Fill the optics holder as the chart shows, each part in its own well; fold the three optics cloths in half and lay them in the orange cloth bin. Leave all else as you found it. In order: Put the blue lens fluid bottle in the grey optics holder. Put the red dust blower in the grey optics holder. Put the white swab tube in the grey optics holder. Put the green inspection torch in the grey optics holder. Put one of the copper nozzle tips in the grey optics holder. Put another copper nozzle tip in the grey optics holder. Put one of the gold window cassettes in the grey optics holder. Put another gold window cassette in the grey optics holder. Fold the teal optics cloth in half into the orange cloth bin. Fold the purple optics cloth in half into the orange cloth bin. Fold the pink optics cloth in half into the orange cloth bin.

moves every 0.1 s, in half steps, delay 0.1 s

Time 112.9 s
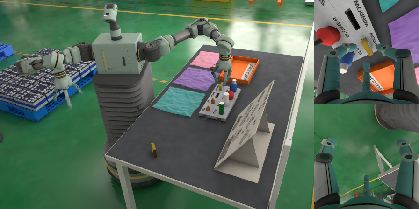C536 R359705564500600500599500483142t500418647i571541647m429541647e300666596 L579721613498600501410498543056t500536647i531482647m469482647e556659679

L429458419496484496500e524502450
L419478405498484498500e535512428
L415490399500484500500e539516414
L411496397500484500500e541524400
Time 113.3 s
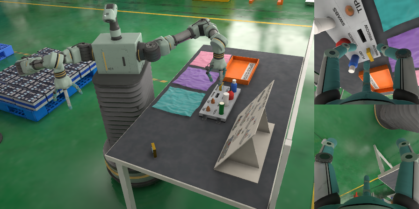C536 R359705564500600500599500483142t500418647i571541647m429541647e301666596 L567716599501600500406501535056t500536647i531482647m469482647e560660670

L411498397500484500500
L411498397498484500500
L411498397498484500500
L409498397498484502500
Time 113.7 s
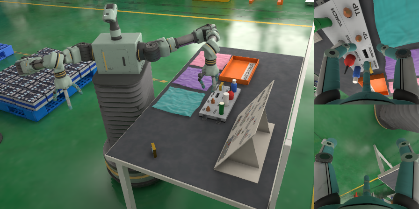C536 R359705564500600500599500483142t500418647i571541647m429541647e300666596 L553716583501600500403501526056t500536647i531482647m469482647e566664652

L411496397500484502500
L411496397500484502500
L411498397500484500500
L411498397498484500500
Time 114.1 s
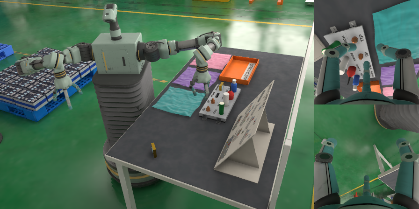C536 R359705564500600500599500483142t500418647i571541647m429541647e300666596 L540716566500600500402500518056t500536647i531482647m469482647e567669630

L409498397498484500500
L411498397498484500500
L409498397498486500500e453548350
L409498397500486500500e443534357
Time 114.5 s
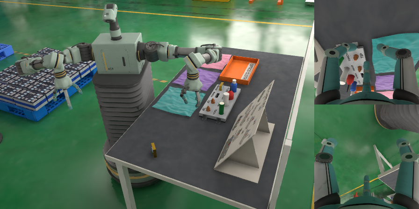C536 R359705564500600500599500483142t500418647i571541647m429541647e300666596 L526717550500600500400500509056t500536647i531482647m469482647e563678606

L409496397500484500500e439510367
L411496397500484500500e433492375
L411496397498484500500e429486385
L411494397498484500500e423482389
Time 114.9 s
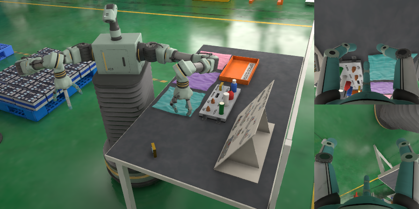C536 R359705564500600500599500483142t500418647i571541647m429541647e300666596 L514717535500600501400500502056t500536647i531482647m469482647e555680591

L411496397498484500500e417482393
L413496397498486500500
L413496397498486498500
L411498397498484498500e395484409
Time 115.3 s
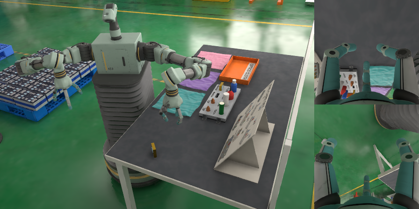C536 R359705564500600500599500483142t500418647i571541647m429541647e300666596 L498717516500600501400500492056t500536647i531482647m469482647e539676570

L411498397498484500500e389480413
L413500397498484500500e381482417
L415508399498484500500e375494425
L421522407498484500500
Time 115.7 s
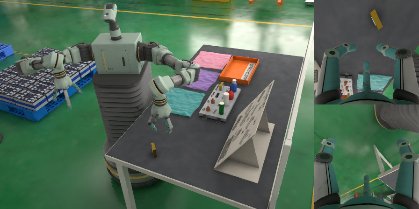C536 R359705564500600500599500483142t500418647i571541647m429541647e300666596 L484717500500600501401500483056t500536647i531482647m469482647e522673557

L439546431
L460564458
L482570480
L494564494
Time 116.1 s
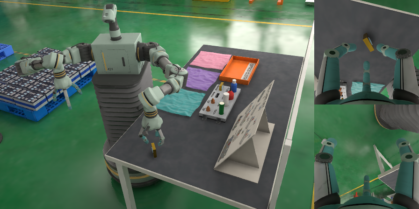C536 R359705564500600500599500483142t500418647i571541647m429541647e300666596 L476726490500600500402500479056t500536647i531482647m469482647e510678552

L498548500
L500532502
hold
L500506502
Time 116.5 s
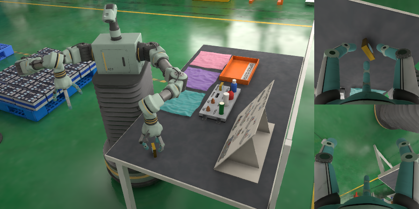C536 R359705564500600500599500483142t500418647i571541647m429541647e300666596 L476733490500600500402500479056t500536647i531482647m469482647e510682552

hold
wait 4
L502498504
hold
hold
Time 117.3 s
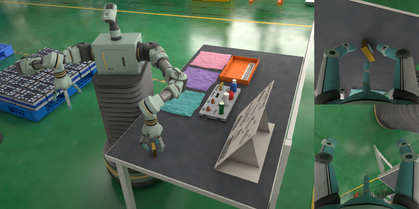C536 R359705564500600500599500483142t500418647i571541647m429541647e300666596 L476733490500600500402500479056t500536647i531482647m469482647e510682552

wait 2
Lt500495500i495503500m505503500
hold
Lt500495500
Lt500495500i495503500m505503500
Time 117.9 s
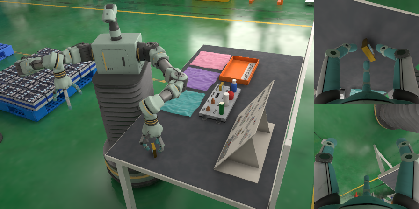C536 R359705564500600500599500483142t500418647i571541647m429541647e300666596 L476733490500600500402500479047t500532647i528484647m473484647e510682552

Lt500495500i495503500m505503500
Lt500495500i495503500
Lt500495500i495503500m505503500
Lt500495500i495503500m505503500
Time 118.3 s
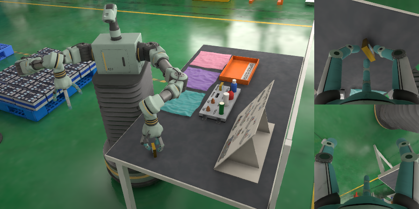C536 R359705564500600500599500483142t500418647i571541647m429541647e300666596 L476733490500600500402500479036t500526647i522487647m478487647e510682552

Lt500495500i495503500m505503500
Lt500495500i495503500m505503500
Lt500495500i495503500m505503500
Lt500495500i495503500m505503500
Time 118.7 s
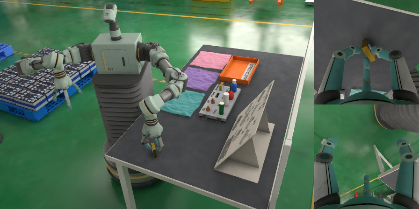C536 R359705564500600500599500483142t500418647i571541647m429541647e300666596 L476733490500600500402500479025t500521647i518490647m482490647e510682552

Lt500499500i495503500m505503500
Lt500497499i497502498m503502498
Lt500493496i492505495m508505495
Lt500487494i488508492m512508492
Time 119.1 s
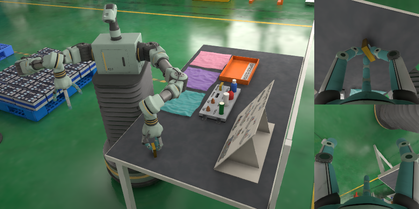C536 R359705564500600500599500483142t500418647i571541647m429541647e300666596 L476733490500600500402500479017t500519647i513492647m487492647e510682552

Lt500486494i489509493m511509493
Lt500488494i490508493m510508493
Li492508495m508508495
hold
